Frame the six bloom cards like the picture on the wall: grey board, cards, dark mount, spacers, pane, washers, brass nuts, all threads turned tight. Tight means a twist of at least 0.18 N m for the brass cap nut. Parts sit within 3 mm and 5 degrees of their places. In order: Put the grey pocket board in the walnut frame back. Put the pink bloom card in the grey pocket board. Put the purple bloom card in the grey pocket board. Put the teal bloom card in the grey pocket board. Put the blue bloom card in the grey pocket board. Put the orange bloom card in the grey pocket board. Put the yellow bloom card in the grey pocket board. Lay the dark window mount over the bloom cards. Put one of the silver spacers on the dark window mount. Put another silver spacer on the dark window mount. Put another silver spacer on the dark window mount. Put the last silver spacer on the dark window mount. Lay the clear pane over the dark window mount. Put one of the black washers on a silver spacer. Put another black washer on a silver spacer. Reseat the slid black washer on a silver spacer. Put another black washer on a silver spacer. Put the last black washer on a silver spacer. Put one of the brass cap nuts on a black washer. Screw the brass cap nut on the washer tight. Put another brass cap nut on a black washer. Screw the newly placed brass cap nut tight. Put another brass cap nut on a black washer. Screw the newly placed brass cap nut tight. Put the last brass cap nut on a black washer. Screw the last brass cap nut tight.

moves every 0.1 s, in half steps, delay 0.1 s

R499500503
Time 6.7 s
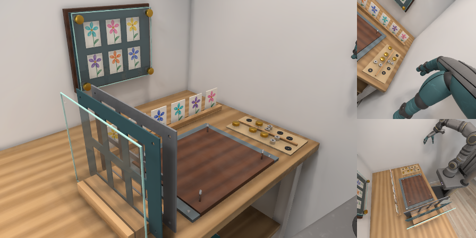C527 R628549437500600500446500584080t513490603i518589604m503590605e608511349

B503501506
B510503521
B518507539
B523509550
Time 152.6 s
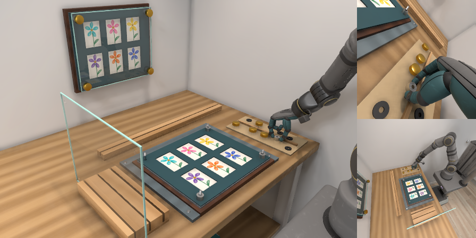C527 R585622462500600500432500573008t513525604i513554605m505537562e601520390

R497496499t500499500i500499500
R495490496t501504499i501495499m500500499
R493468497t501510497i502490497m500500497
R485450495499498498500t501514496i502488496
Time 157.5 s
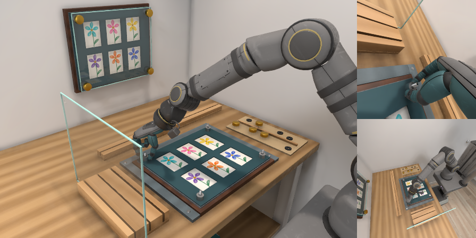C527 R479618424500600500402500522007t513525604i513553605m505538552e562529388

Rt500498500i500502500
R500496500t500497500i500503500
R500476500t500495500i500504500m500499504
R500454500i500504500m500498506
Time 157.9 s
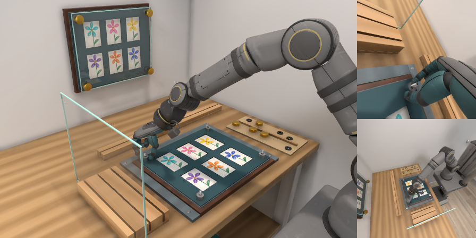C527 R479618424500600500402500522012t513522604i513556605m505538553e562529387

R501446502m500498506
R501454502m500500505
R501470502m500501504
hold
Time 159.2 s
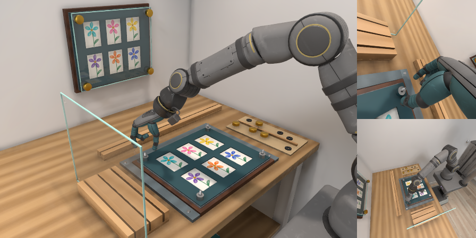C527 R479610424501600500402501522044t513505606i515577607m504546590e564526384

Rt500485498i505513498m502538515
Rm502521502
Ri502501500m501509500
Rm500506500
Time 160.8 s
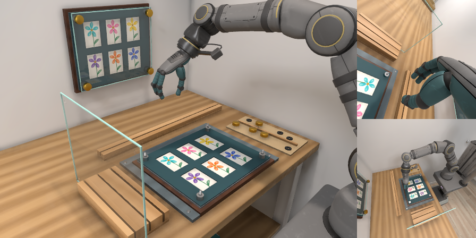C527 R499571438496599509411501455030t513519604i520562605m505561605e576524391

R572394510509448506500t500497501i500501500m500502501
R561414507508458505500t500497500i500501500
R543440504505472504500
R524468501m500501500
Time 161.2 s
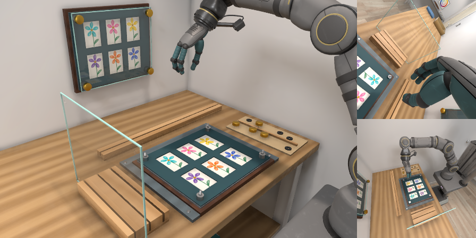C527 R508557440490599513424501435032t513518605i520562605m505562605e578524393

hold
R506494501500498500500
R501498502
hold
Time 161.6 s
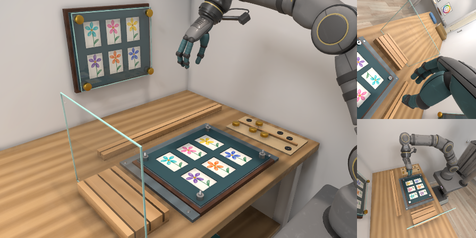C527 R510554440489599513427501432034t513516604i520562605m505563605e579524393

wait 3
R500500500
hold
hold
B500501500
R500500500 B499507500
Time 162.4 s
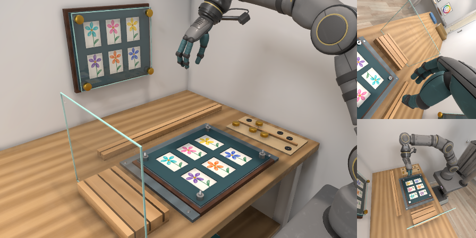C527 R510554440489599513427501432034t513516604i520562605m505563605e578524393

B497518500
B495529500
B493540500
B492548500
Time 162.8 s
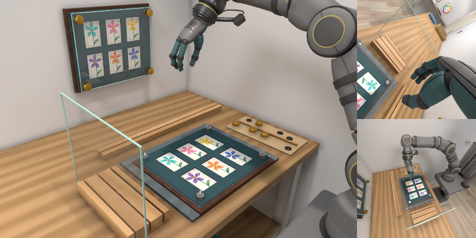C527 R503554431489599513427500432034t513516604i520562605m505563605e571524384

B491556500
B490561500
B490565500
B489566500
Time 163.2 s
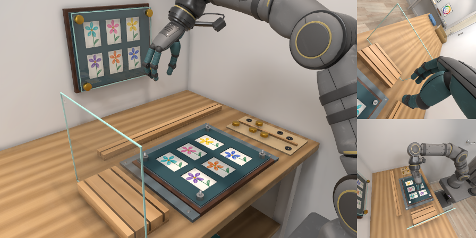C527 R487554410489599513427501432034t513516604i520562605m505563605e556524364

B489566500
B490563500
B491559500
B491553500
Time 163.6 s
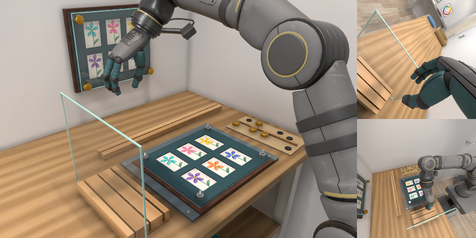C527 R470554388489599513427501432034t513516604i520562605m505563605e539524342

B492545500
B494536500
B496525500
B498514500
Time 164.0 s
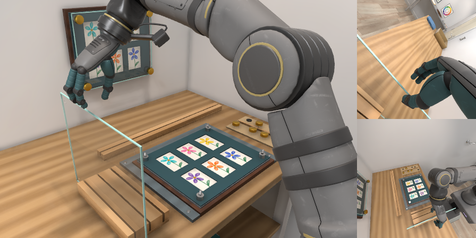C527 R460554375489599513427501432034t513516604i520562605m505563605e529524329

hold
hold
hold
hold
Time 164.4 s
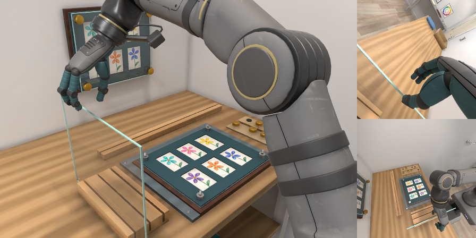C527 R460554375489599513427501432034t513516604i520562605m505563605e528524328

R500514507489500490500t500502500i500497500m500497500
R502530515481500481500t500505500i500495500m500495500
R503546517480500479500i500495500m500495500
R504554514482500483500t500504500i500494500m500495500
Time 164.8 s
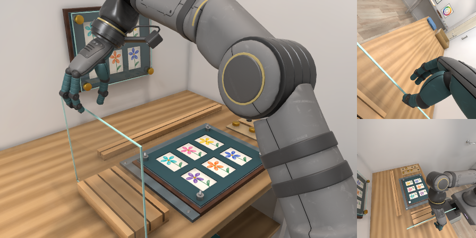C527 R460557376495600507427501432027t513519604i520559605m505559605e526527331

R502556508t500504500i500494500m500495500
R502556503494500494500i500494500m500495500
R501540502t500504500i500494500m500495500
Rt500504500i500494500m500495500
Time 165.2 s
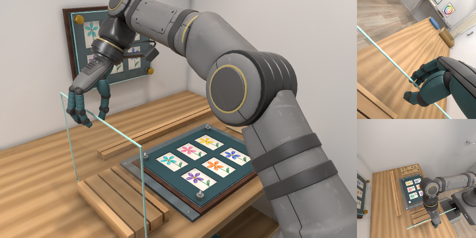C527 R460567376501600501427501432016t513523604i520551606m505553605e523532335

R501508502t500504500i500494500m500495500
Rt500504500i500494500m500494500
Rt500504500i500494500m500494500
Rt500504500m500494499
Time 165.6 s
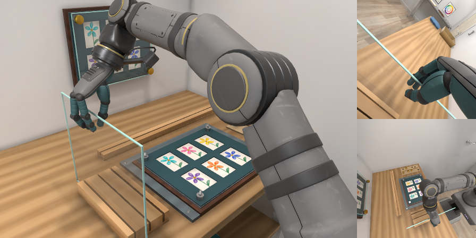C527 R460568377501600501427501432004t513528604i520544606m505546606e523532335

Rt500505500
Rt500501500m500499500
Rt501513495i498492497m499495497
Rt503525488i496486493m499489493
Rt504532481i494482490m498484489
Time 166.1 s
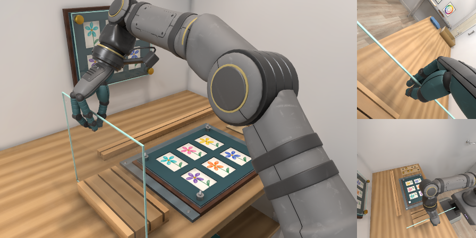C527 R460568377501600501427501432000t513531604i520542606m505543605e523532335

R500498500t504531482m500485490
Ri495482491
hold
R502496499m499485491
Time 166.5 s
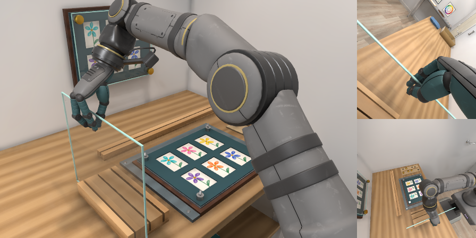C527 R460568377501600501427501432000t513533604i520542605m505542604e523532335

R502496499
hold
hold
Rt505530483
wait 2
Rm498486491
hold
Rt504531483
hold
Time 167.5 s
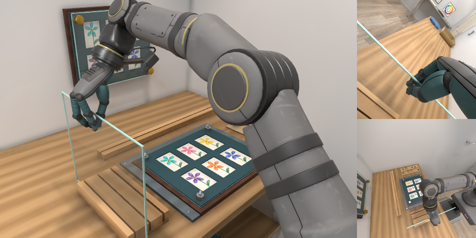C527 R460568376501600501427501432000t514532604i520541605m506542604e524531335

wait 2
R500476500
R503454498
R511438495502498496500
R526436489507496493500
R551444480516492483500
